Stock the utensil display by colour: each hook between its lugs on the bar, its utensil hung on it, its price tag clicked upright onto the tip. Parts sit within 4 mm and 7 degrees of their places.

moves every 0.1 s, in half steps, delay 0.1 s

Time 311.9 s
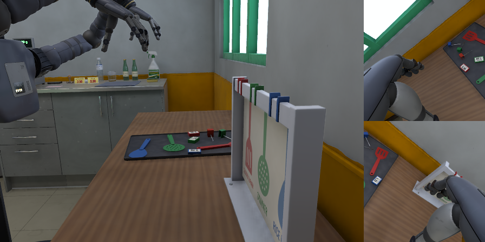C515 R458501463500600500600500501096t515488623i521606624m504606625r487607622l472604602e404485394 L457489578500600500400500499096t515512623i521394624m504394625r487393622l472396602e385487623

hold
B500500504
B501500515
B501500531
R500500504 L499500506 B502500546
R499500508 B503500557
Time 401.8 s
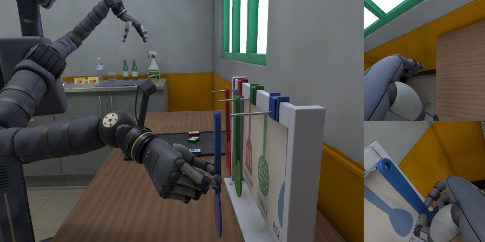C515 R515556357592538501501500400005t518532606i518560608m507544567r490542560l479540555e393552399 L436489641500600500410500456096t515512623i521394624m504394625r487393622l472396602e351486649

R502496498500502498500i501497498m500500501
Rr500500501
hold
hold
R504500502500500498500
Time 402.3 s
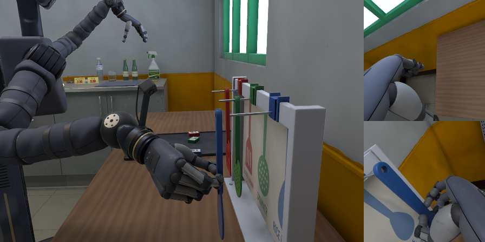C515 R515555356593537501501500400005t517531607i519560608m507544568r490542560l479540555e394553399 L436489641500600500410500456096t515512623i521394624m504394625r487393622l472396602e351486649

R510500501498500496500
R514500502498498496500
R518498502498498496500
R518498500500500496500
R520498500
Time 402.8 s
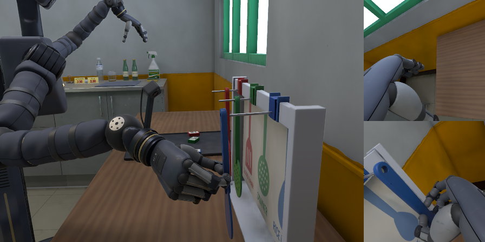C515 R520555357594534501501500400005t517531607i519560607m507544568r490542560l479540555e397554400 L436489641500600500410500456096t515512623i521394624m504394625r487393622l472396602e351486649

R522498501
R526498501
R532498502
R532498500
R528500499
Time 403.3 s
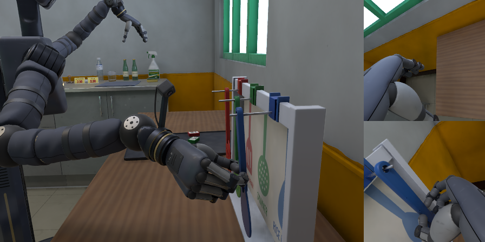C515 R527555357594533501501500400005t517531607i519560607m507544568r490542560l479540555e404552399 L436489641500600500410500456096t515512623i521394624m504394625r487393622l472396602e351486649

R518502500
R508504501
R502506500
hold
R500502500
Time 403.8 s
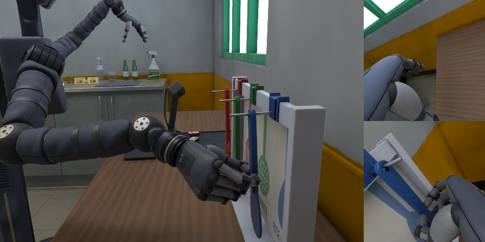C515 R530556357594534501501499400005t517531607i519560607m507544568r490542560l479540555e407552400 L436489641500600500410500456096t515512623i521394624m504394625r487393622l472396602e351486649

R500502500
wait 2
Ri500499500
Ri500499500
Rt500498500i500501500
Rt500497500i500503499
Rt500495502i500504500
Rt499493500i499508500m500500502r500500501l500500501
Rt500495499m500500504r500499503l500500502
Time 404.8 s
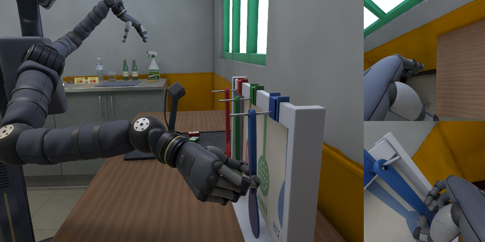C515 R530556357594534501501500400012t517527608i518564607m507544568r490542560l479540555e407552400 L436489641500600500410500456096t515512623i521394624m504394625r487393622l472396602e351486649

Rt500498499i499504500m500500505r500498503
Rr500499503l500500502
hold
Rm499500501r500500502l500500502
hold
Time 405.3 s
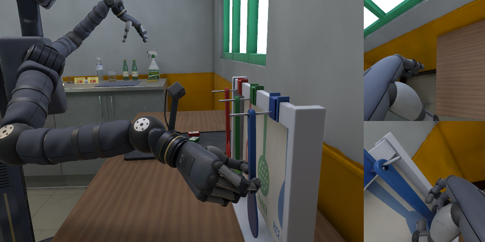C515 R530556357594534501501500400018t517524607i517569607m507543573r491540564l479540558e407552400 L436489641500600500410500456096t515512623i521394624m504394625r487393622l472396602e351486649

Rm500500501l500499501
hold
R498500500
R492500499
R480500500
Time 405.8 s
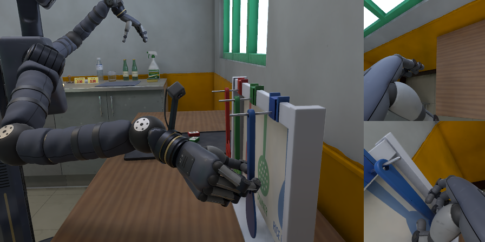C515 R529556357594534501501500400018t517524607i517569607m506543574r491540566l478539559e406552400 L436489641500600500410500456096t515512623i521394624m504394625r487393622l472396602e351486649

R466500500
R452500500
R444500500
R450500500
R464500500
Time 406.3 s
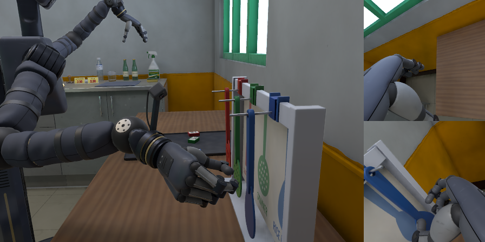C515 R518556357594534501501500400018t517524607i517569607m506543574r491540566l478539559e395555400 L436489641500600500410500456096t515512623i521394624m504394625r487393622l472396602e351486649

R480500500
R492498501
hold
hold
hold
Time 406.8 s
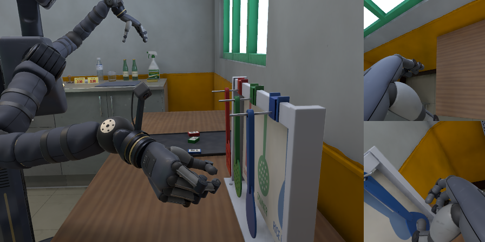C515 R514556357594534501501499400018t517524607i517569607m506543574r491540566l478539559e392555400 L436489641500600500410500456096t515512623i521394624m504394625r487393622l472396602e351486649

hold
Ri500501501
Rt500497505i499506508m499500507
Rt501486515i501518516m499506526
Rt499475516i501529514m499531544
Rt500471509i505524507m503556540
Rt499479502i503511501m504552523
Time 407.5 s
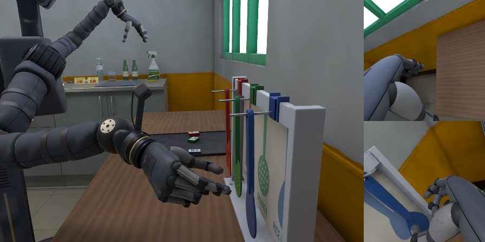C515 R514556357594534501501500400060t517504623i520600624m507557613r491540566l478539559e392555400 L436489641500600500410500456096t515512623i521394624m504394625r487393622l472396602e351486649

Rt499489499m500528504
Rt498496499i502502500m499514500
hold
hold
hold
